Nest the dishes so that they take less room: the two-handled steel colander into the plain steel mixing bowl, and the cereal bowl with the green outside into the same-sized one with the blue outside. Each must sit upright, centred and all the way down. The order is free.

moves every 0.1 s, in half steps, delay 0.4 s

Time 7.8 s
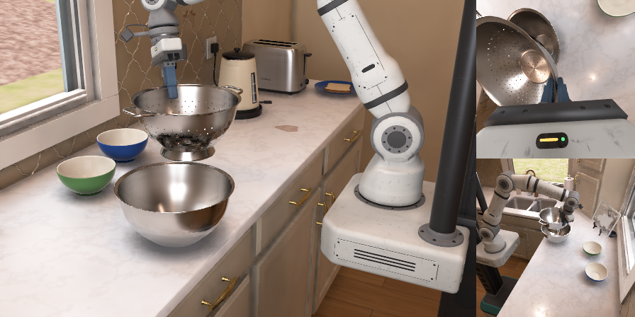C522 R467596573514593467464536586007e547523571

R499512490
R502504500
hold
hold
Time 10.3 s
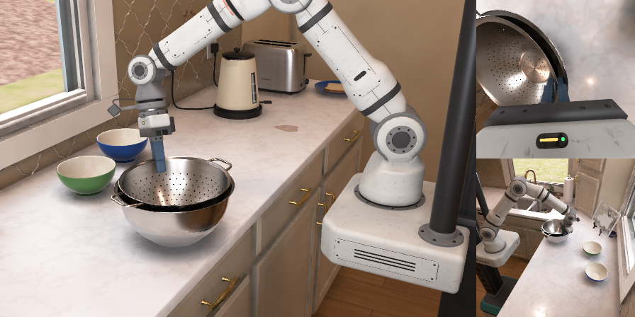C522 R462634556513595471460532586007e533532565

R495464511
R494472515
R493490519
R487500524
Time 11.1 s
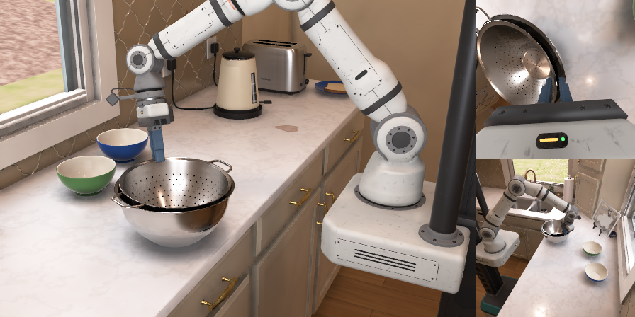C522 R460629559513595471460532586014e534531566

R427472513526500512500
R417492510535500515500
R416506506537500517500
R422516505535500517500
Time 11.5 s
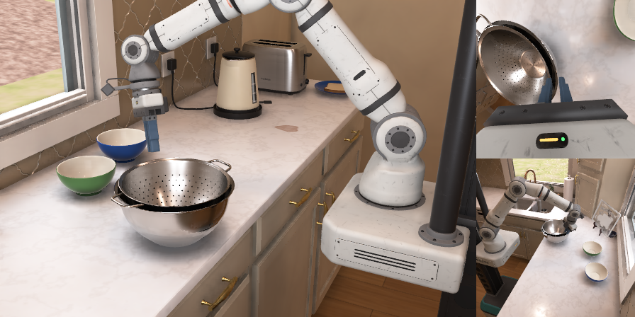C522 R456623564513595473460530587014e533532568

R424522507535500517500
R424530509537500517500
R426538509535500517500
R435548509528500514500
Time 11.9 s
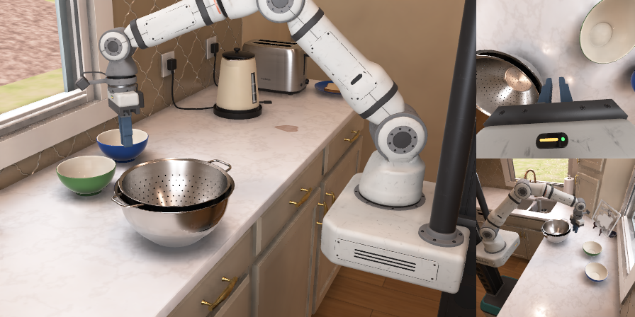C522 R439622566502600496458504591014e527536563

R449554511522500511500
R469540511513500506500
R489520506
hold
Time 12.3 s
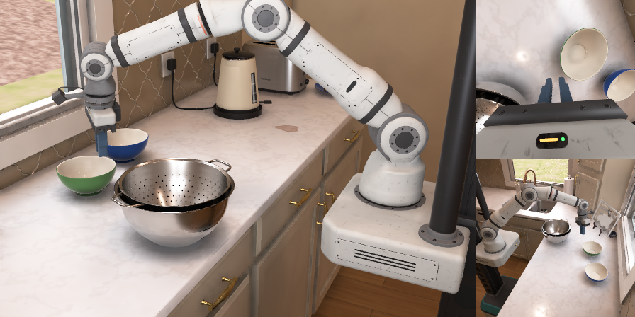C522 R424629568491597521460478589014e519545558

hold
hold
hold
hold
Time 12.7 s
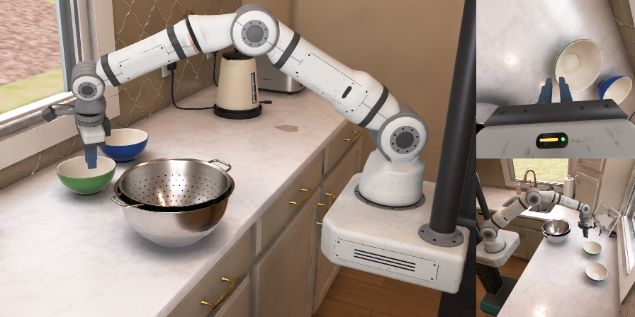C522 R418636570488595528461469587014e514553556

R500500500
hold
R500500502
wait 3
R499524506500500500531
R496548515
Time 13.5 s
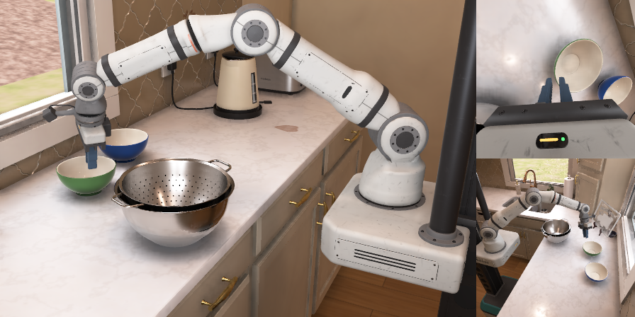C522 R418636570487595528461469587014e514552556

R495562519
R494554517
R495534511
R497518507
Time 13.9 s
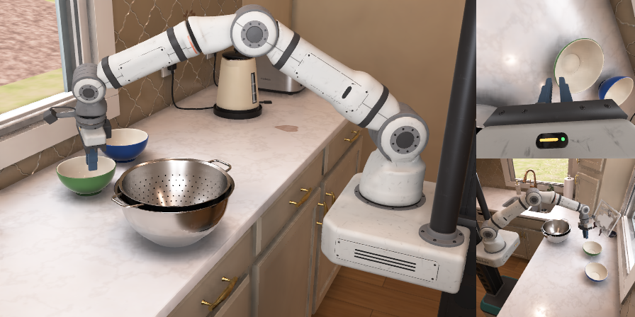C522 R418639571487595528461469587016e513553556

R498506502
hold
hold
R502500500500500500460
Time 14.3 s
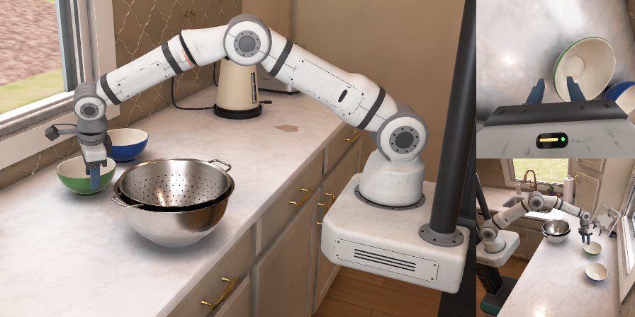C522 R417648574488595528461469587045e510558558

R500500500500500500460
R500498500500500500460
R500498500500500500467
hold
hold
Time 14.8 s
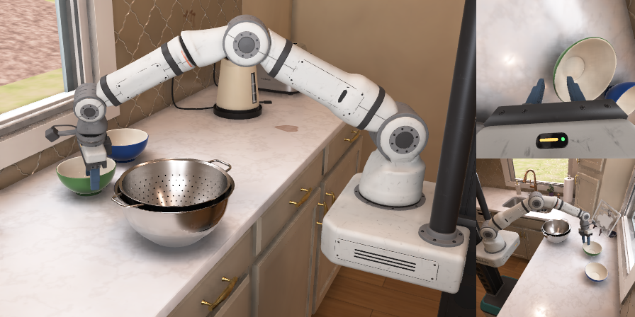C522 R417649574487595528461469587041e510559558

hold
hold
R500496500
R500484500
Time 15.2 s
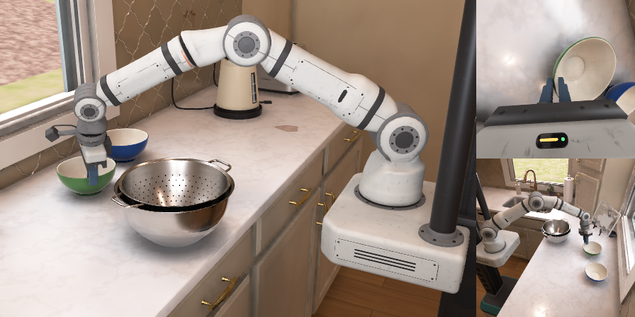C522 R417649574487595528461469587006e510559558

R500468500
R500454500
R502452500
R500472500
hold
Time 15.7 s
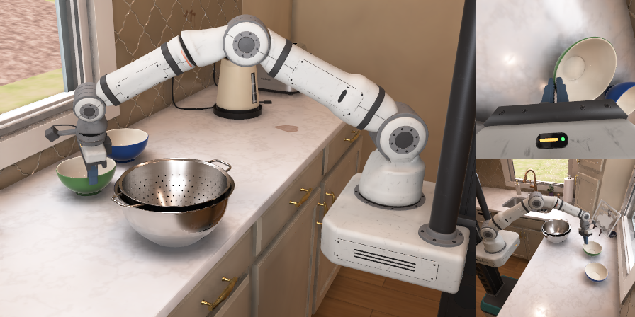C522 R417648574488595528461470587004e510558558

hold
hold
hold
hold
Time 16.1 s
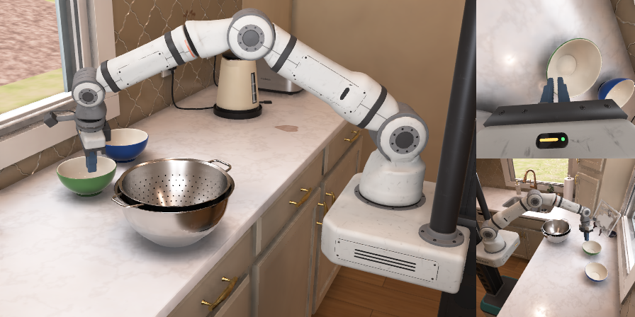C522 R417640574487595528461469587005e512555558

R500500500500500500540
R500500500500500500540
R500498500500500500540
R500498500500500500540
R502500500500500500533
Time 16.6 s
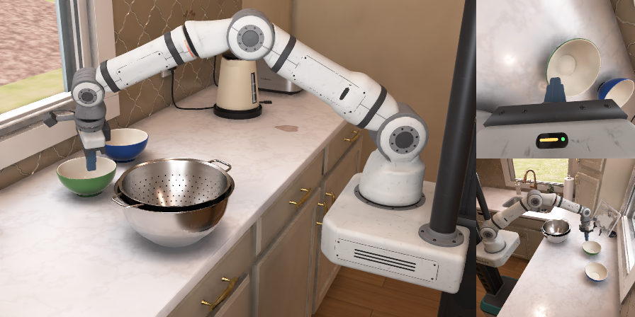C522 R417640574487595528461469587000e512555558

R502500500
hold
hold
hold
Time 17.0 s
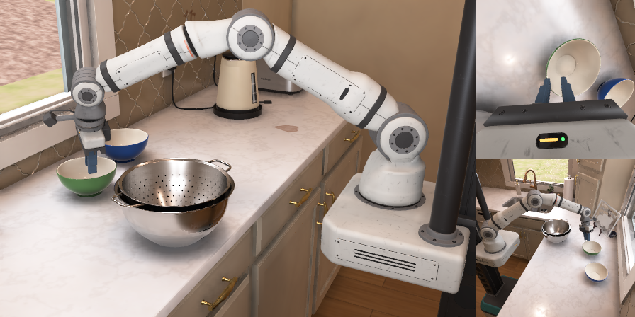C522 R416640574488595528461469587025e512556558

R501486496
R504470487
R509466478
R514478472
